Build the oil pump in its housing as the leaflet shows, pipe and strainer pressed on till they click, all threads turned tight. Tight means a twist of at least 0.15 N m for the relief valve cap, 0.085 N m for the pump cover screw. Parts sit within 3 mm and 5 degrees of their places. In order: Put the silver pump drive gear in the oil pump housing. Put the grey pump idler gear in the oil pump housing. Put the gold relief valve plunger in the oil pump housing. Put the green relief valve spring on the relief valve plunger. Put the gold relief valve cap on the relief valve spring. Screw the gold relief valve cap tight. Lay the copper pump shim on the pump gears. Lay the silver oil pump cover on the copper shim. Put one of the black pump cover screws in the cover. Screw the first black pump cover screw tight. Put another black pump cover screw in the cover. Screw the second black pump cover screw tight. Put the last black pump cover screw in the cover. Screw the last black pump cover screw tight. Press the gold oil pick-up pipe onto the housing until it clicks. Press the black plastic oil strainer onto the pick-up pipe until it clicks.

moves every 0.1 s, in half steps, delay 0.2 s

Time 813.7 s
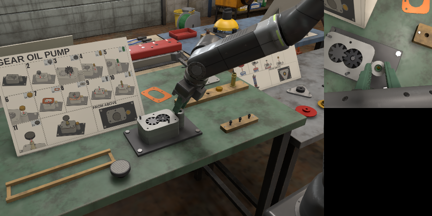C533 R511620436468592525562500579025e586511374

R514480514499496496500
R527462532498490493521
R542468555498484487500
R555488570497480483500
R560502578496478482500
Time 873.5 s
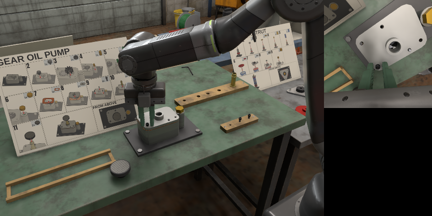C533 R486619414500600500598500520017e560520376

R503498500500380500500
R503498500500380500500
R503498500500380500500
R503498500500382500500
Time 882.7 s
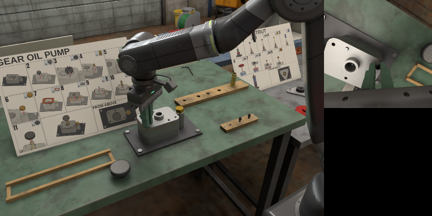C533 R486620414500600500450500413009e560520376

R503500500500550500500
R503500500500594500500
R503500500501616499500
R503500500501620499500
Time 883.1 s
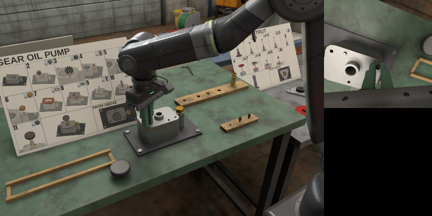C533 R486620414500600500423500436009e560520376

R503500500500620500500
R503500500500620500500
R504500501500620500500
R504500501501620499500
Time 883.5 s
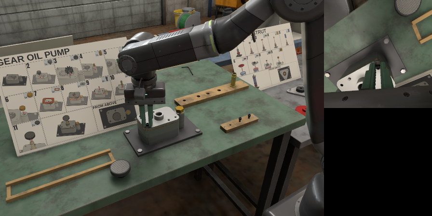C533 R486620414500600500402500520009e560520376

R504500501501620499500
R504500501501618499500
R504500501500618500500
R506500500500620500500
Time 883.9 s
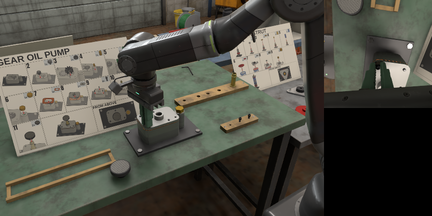C533 R486620414500600500453500589009e560520376

R506500500500620500500
R506500500500620500500
R506500500500620500500
R504500499499620499500
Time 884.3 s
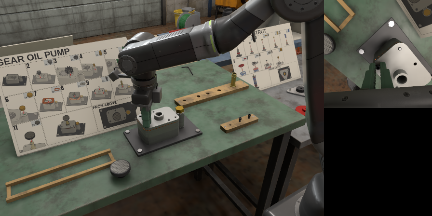C533 R486620414500600500540500592009e561520376

R504500499499620499500
R504500499500620500500
R504500499500620500500
R504500499500620500500
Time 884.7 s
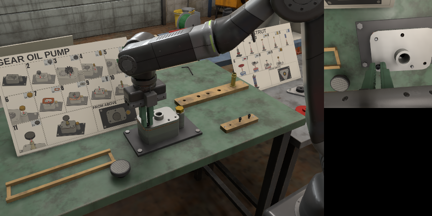C533 R486620415500600500596500527009e560520376

R504500499500620500500
R504500499500620500500
R504500499500620500500
R503500500500620500500
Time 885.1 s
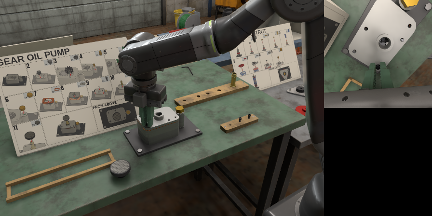C533 R486620414500600500581500442009e560520376

R503500500500620500500
R503500500500610500500
R503500500500570500500
R503500500500526500500
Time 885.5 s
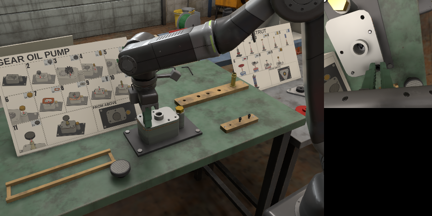C533 R486620414500600500508500400009e560520376

hold
hold
R503500500500500500510
R503500500500500500508
hold
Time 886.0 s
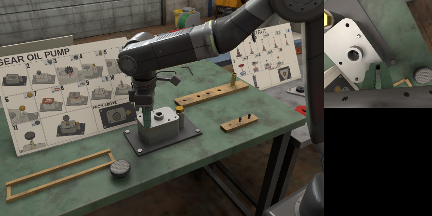C533 R487620414500600500497500400009e560520376

hold
R501498499500492500500
R501496499500450500500
R503498500500406500500
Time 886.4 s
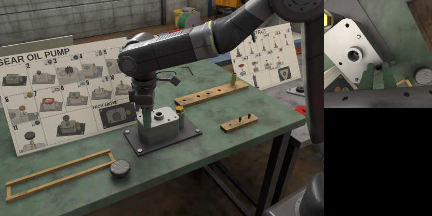C533 R487620414500600500499500400017e560520376

R503498500500384500500
R503498500500380500500
R503498500500380500500
R503498500500380500500
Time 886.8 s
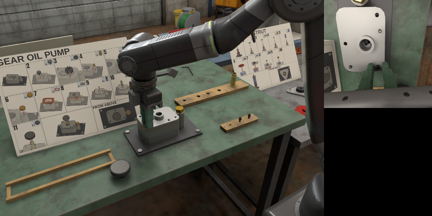C533 R487620414501600500570500428017e560520376

R503498500499380501500
R503498500500380500500
R503498500500382500500
R501498499499382499500
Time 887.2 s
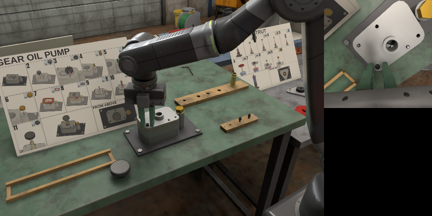C533 R487620414500600500600500498017e560520376

R501498501499380499500
R501500501500380500500
R503498500500380500500
R504498499500380500500
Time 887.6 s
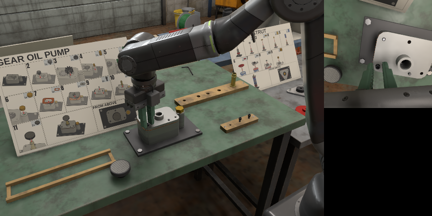C533 R486620415500600500556500583017e560520376

R503498500500380500500
R503498500500380500500
R501498499500380500500
R501498499500380500500
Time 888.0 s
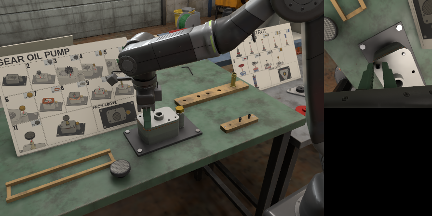C533 R487620414500600500471500596017e560520376

R503498500500380500500
R503500500500380500500
R503500500500380500500
R503498500500380500500
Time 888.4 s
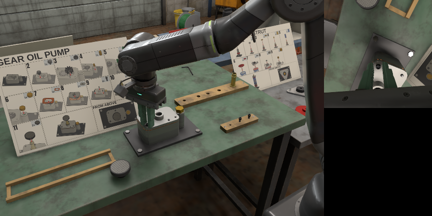C533 R486620414500600500407500537017e560520376

R503498500500380500500
R503498500500380500500
R503498500500380500500
R503498500500388500483
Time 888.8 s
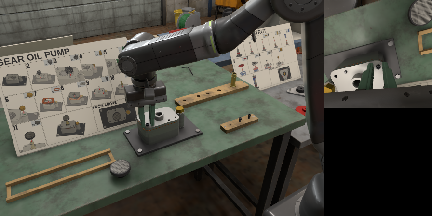C533 R487620414500600500413500451017e560520376

R503498500500430500500
hold
hold
R503498500500500500500
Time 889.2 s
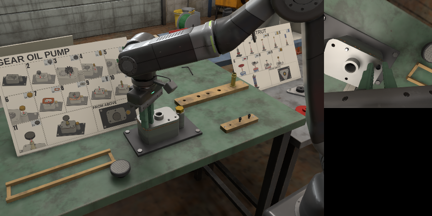C533 R487620414500600500450501413017e560520376

hold
R503498500500508500500
R503500500500550500500
R503500500500594500500
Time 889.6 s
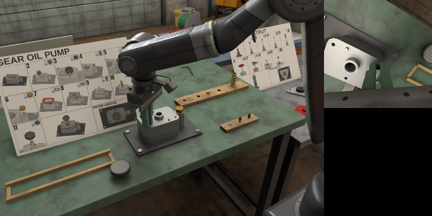C533 R487620414500600500448500414008e560520376

R503500500500616500500
R503500500500620500500
R503500500500620500500
R504500501500620500500
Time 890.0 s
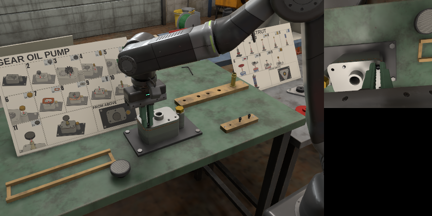C533 R486620414500600500403500476008e560520376

R504500501500620500500
R504500501501620499500
R504500501501618499500
R504500501500618500500
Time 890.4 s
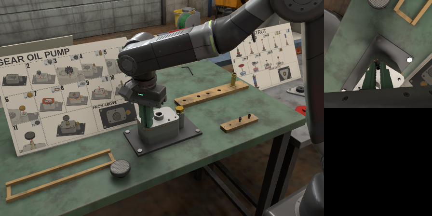C533 R486620414500600500420500560008e560520376

R504500501500620500500
R506500500500620500500
R506500500501620499500
R506500500501620499500
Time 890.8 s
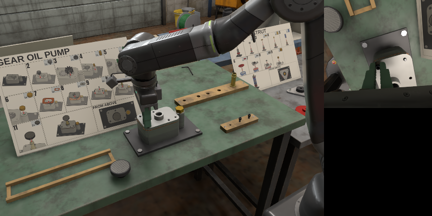C533 R486620414500600500496500600008e560520376

R506500500500620500500
R506500500500620500500
R504500499500620500500
R504500499500620500500
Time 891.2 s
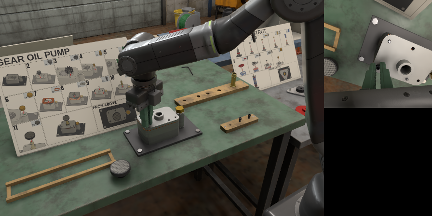C533 R486620415500600500568500574008e560520376

R504500499500620500500
R504500499500620500500
R504500499500620500500
R504500499500620500500
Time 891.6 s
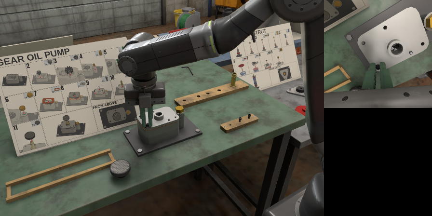C533 R486620415500600500598500482008e560520376

R504500499500620500500
R503500500500620500500
R501500499501620501500
R501500499501610501500
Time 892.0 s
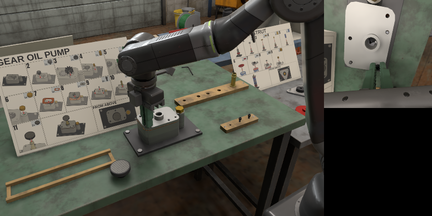C533 R487620414501600500548500412008e560520376

R501500499500570500500
hold
hold
hold
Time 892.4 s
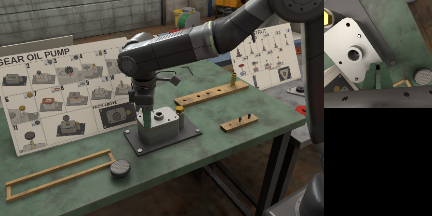C533 R487620414501600500497500400008e560520376

R503500500500500500510
R503500500500500500509
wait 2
R503498500500474503500
R503496500499426501500
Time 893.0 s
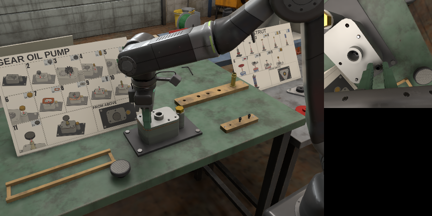C533 R487620414501600500497500400018e560520376

R503496500500392500500
R500500500500382500500
R501500499500380500500
R503498500500380500500
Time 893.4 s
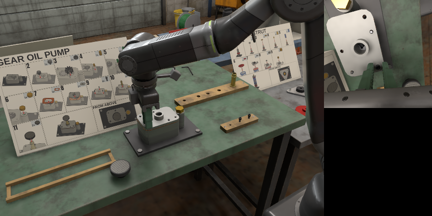C533 R487620414500600500552500414017e560520376

R503498500500380500500
R503498500500380500500
R503498500500380500500
R503498500500380500500
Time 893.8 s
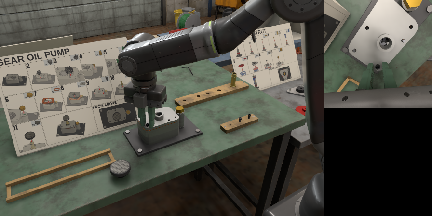C533 R486620414500600500597500476017e560520376

R503498500499380499500
R503498500499380499500
R503498500500380500500
R503498500500380500500
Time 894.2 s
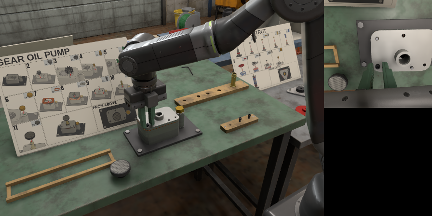C533 R487620414500600500580500560017e560520376

R503498500500380500500
R503500500500380500500
R503498500500382500500
R501498499500382500500
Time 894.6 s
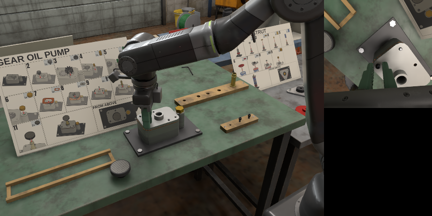C533 R487620414500600500492500600017e560520376

R501498499500380500500
R503498500500380500500
R503498500500380500500
R503498500500380500500
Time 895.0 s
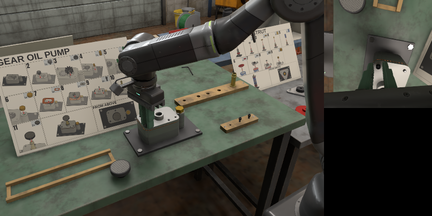C533 R486620414500600500418500557017e560520376

R503500500500380500500
R503500500500380500500
R503498500500380500500
R503498500500380500500
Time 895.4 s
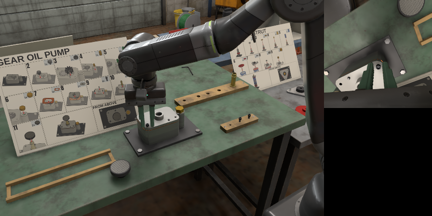C533 R487620414500600500402500482017e560520376

R503498500500406500483
R503498500500454500500
hold
hold
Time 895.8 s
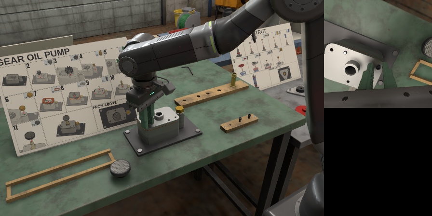C533 R487620414500600500449501414017e560520376

hold
hold
R501498501500526500500
R501498501500574500500
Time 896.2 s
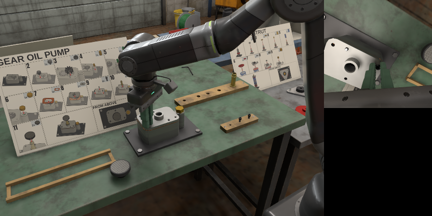C533 R487620414500600500450500413009e560520376

R501498501500608500500
R501498501501620501500
R501498501501622501500
R501498501501620501500
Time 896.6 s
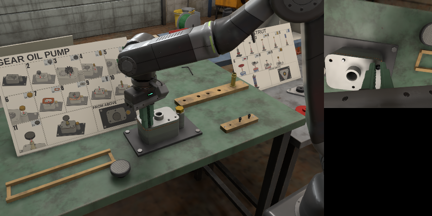C533 R486620414501600500411500454009e560520376

R504498501500620500500
R504498501500622500500
R504498501500622500500
R504498501500620500500
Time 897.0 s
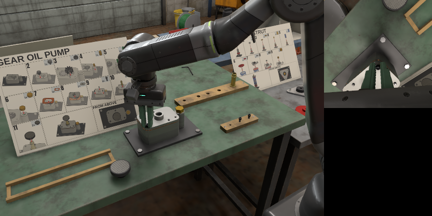C533 R486620414500600500404500530009e560520376

R504498501501620499500
R504498501501622499500
R506498500500622500500
R506498500500622500500
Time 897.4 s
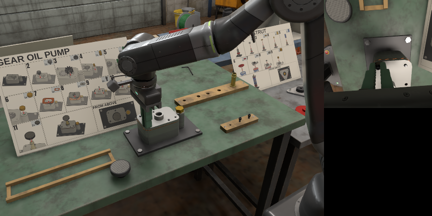C533 R486620414500600500463500593009e560520376

R503498500500620500500
R503498500500620500500
R501498501500620500500
R501500501500620500500
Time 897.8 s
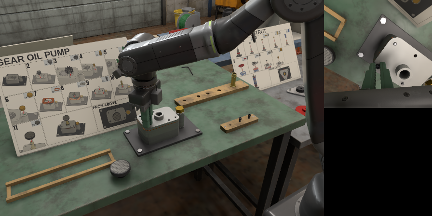C533 R487620414500600500559500581008e560520376

R503500500500622500500
R503500500501622501500
R503500500501620499500
R503500500500620500500
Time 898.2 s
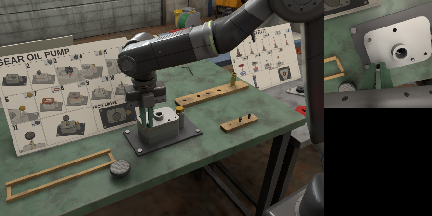C533 R486620414500600500600500505009e560520376

R503500500500620500500
R503500500500620500500
R503500500500620500500
R503500500500622500500
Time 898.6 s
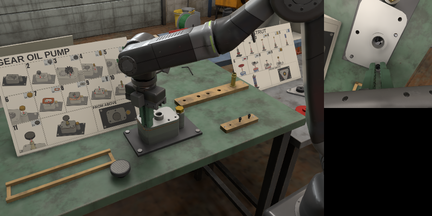C533 R486620414500600500567500426009e560520376

R503500500500594500500
R503500500500546500500
hold
hold
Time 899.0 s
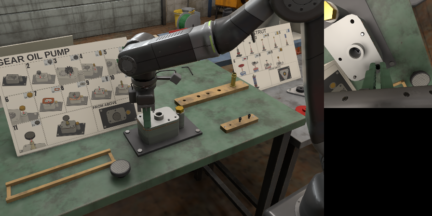C533 R486620414500600500499500400008e560520376

R503500500500502500510
R503500500500502500508
R503500500500500500500
hold
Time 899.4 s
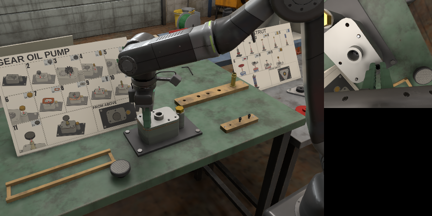C533 R486620414500600500497500400008e560520376

hold
hold
hold
hold
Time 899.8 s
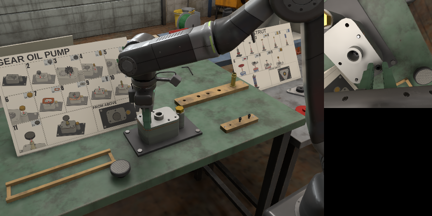C533 R486620414500600500497500400016e560520376

hold
R516466504500490500500
R535440509500476500510
R567446520500454500500
R592472528500434500500
R607494534500424500500
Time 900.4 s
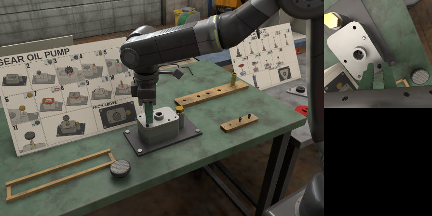C533 R491612416500600500509500400016e568516375

R608506533500422500500
R608512533500422500500
R608514533500422500500
R607516534501422499500
